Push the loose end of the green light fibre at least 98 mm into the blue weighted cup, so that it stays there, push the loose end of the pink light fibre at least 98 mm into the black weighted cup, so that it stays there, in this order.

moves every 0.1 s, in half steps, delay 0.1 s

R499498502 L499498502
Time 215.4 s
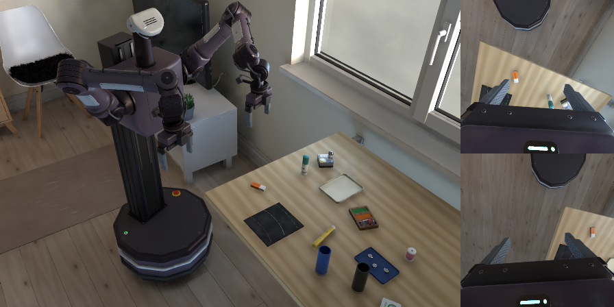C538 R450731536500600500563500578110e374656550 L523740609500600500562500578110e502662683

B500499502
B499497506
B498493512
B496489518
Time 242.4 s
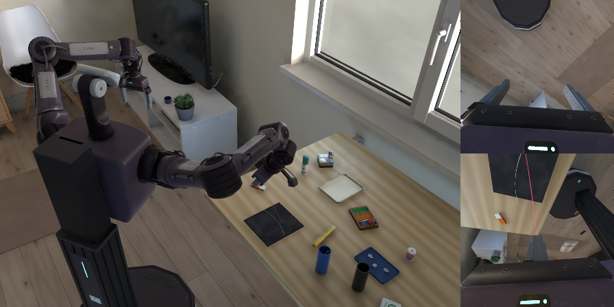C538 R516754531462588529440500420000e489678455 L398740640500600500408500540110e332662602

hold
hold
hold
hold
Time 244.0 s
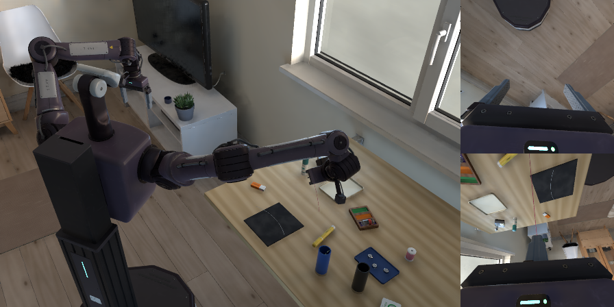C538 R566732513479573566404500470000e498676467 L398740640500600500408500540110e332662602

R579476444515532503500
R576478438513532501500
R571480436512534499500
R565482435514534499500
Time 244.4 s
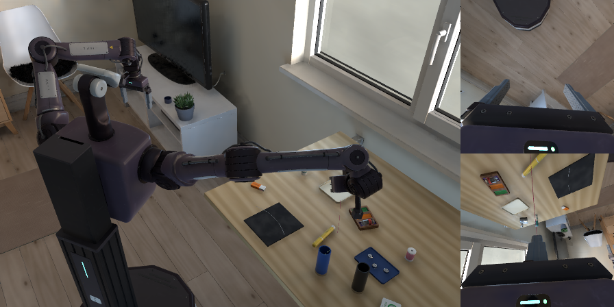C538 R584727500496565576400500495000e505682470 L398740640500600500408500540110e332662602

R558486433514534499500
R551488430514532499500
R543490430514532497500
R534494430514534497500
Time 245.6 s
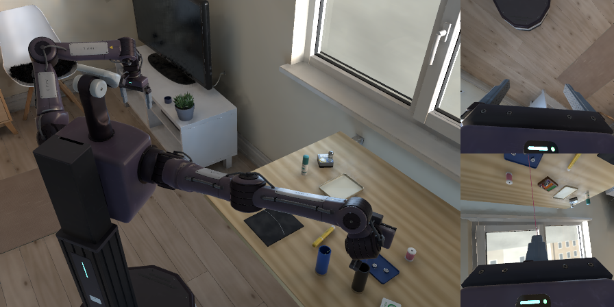C538 R599725461546544577414500552000e506698462 L398739640500600500408500540110e332662602

hold
hold
R496498499
hold
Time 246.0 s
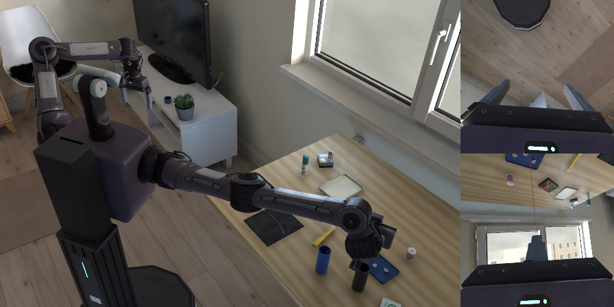C538 R599725461546545577414500552000e506698462 L398740640500600500408500540110e332662602

hold
hold
hold
R493508498
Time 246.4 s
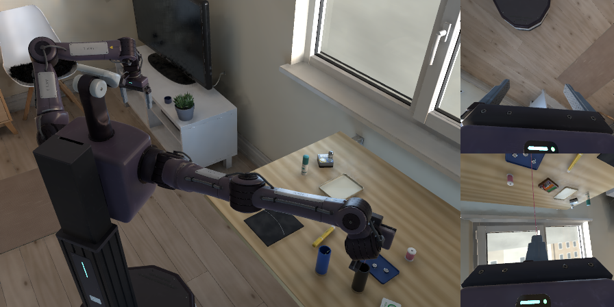C538 R599725461546545577414500552000e506698462 L398740640500600500408500540110e332662602

R492522494
R493536496e501520494
R495546497e497524488
R498552499e501528494
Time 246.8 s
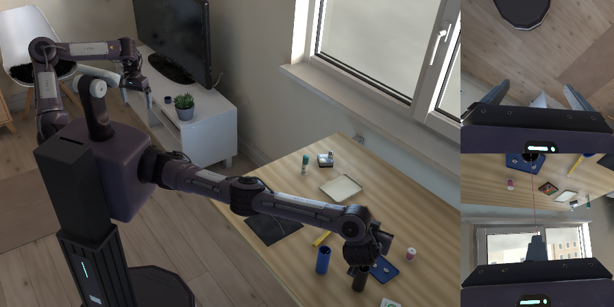C538 R598733460546544577414500552000e506702460 L398740640500600500408500540110e332662602

R498552500e503528495
R499552502500502500500e501528494
R499550504e504528499
R499550504
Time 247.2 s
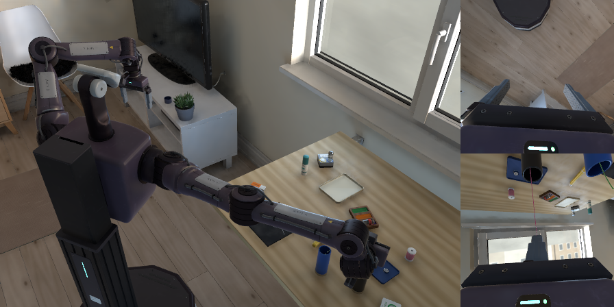C538 R599745461547544577415500552000e506708459 L398740640500600500408500540110e332662602

R499548502
R496538501
R496526501
R496512499
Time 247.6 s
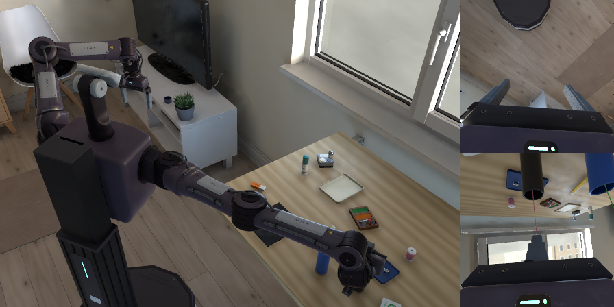C538 R599754461547544577415500552000e507713460 L398740640500600500408500540110e332662602

hold
hold
hold
R498498499500500500540
hold
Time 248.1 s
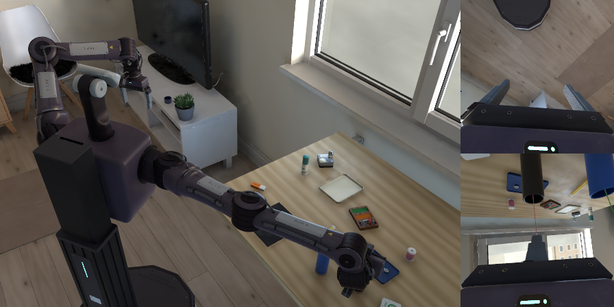C538 R599754461547544576415500552000e507713460 L398740640500600500408500540110e332662602

hold
hold
hold
R496498501
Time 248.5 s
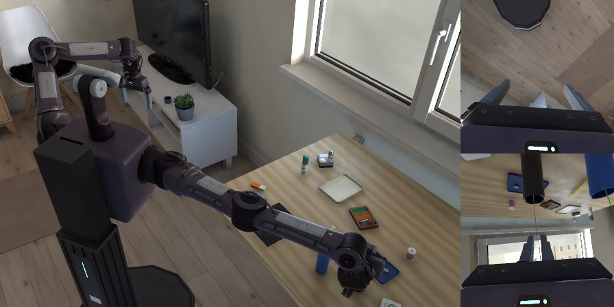C538 R599754461547544576415500552027e507713460 L398740640500600500408500540110e332662602

hold
hold
R491490490
R478476470
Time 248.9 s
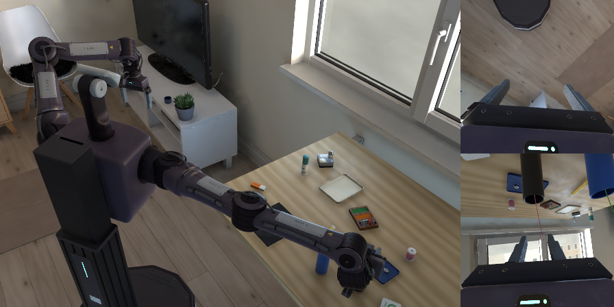C538 R599754461547544577415500552040e507712459 L398740640500600500408500540110e332662602

R468462454
R463452447
R465448449
R471450456
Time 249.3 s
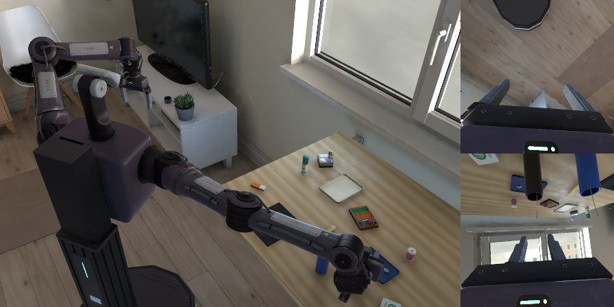C538 R593746451547544576415500552040e501707454 L398740640500600500408500540110e332662602

R475458465
R479466472
R485476481
R492488492
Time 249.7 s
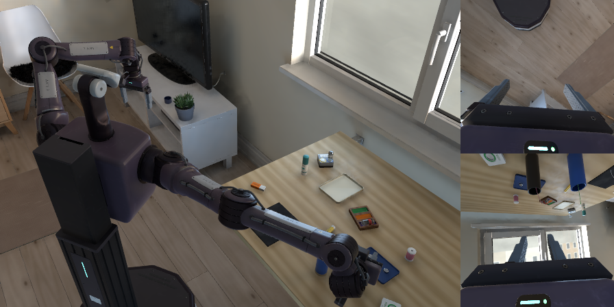C538 R588738443547545576415500552040e499703452 L398740640500600500408500540110e332662602

hold
R498498500
hold
hold
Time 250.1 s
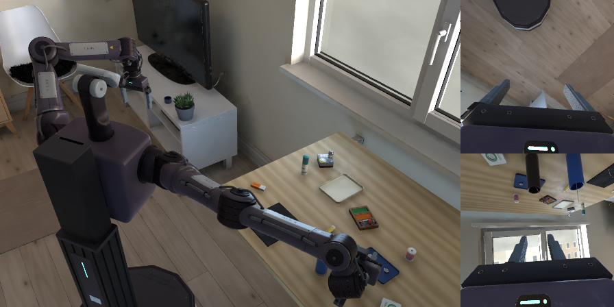C538 R588737443547544576415500552040e499702452 L398740640500600500408500540110e332662602

hold
hold
hold
hold
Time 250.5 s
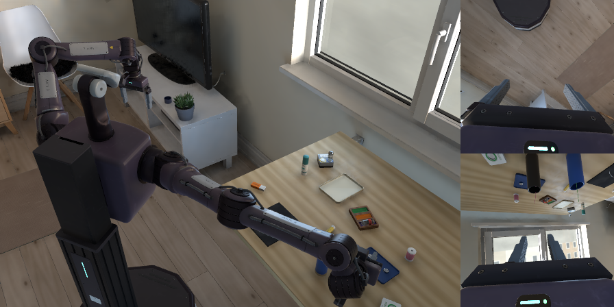C538 R588737443547544576415500552040e499702452 L398740640500600500408500540110e332662602

hold
hold
hold
hold
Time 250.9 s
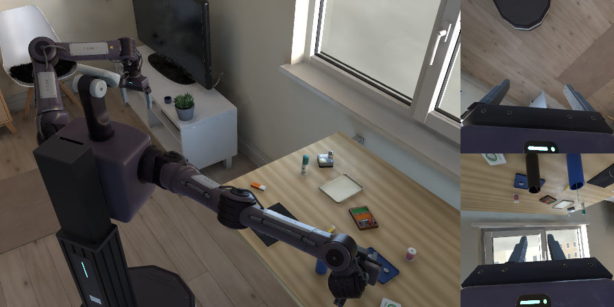C538 R588737443547544576415500552040e499702452 L398740640500600500408500540110e332662602

hold
hold
hold
hold
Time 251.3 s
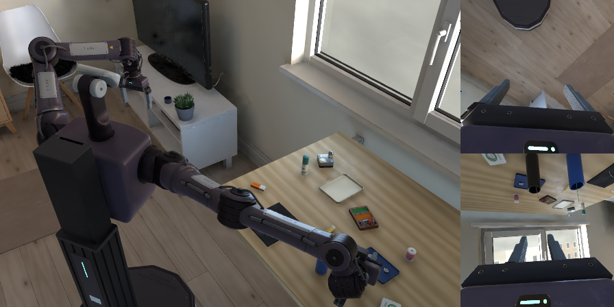C538 R588737443547544576415500552040e499702452 L398740640500600500408500540110e332662602

hold
hold
hold
hold
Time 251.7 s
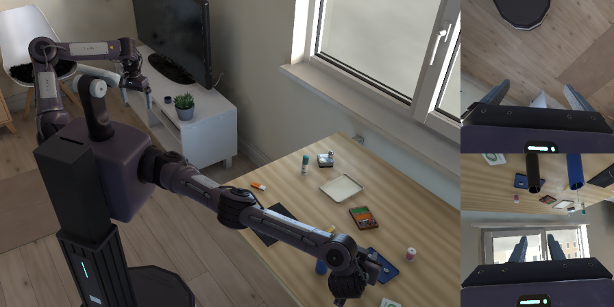C538 R588737443547544576415500552040e499702452 L398740640500600500408500540110e332662602

hold
hold
hold
hold
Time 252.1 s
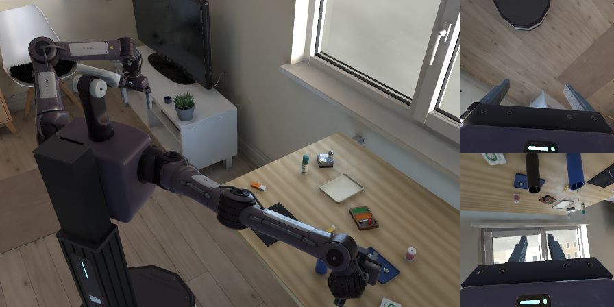C538 R588737443547544576415500552040e499702452 L398740640500600500408500540110e332662602

hold
hold
hold
hold
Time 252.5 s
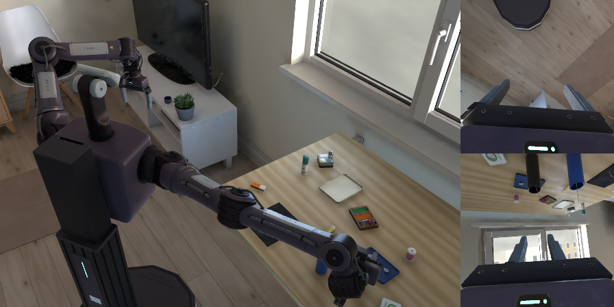C538 R588737443547544576415500552040e499702452 L398740640500600500408500540110e332662602

done
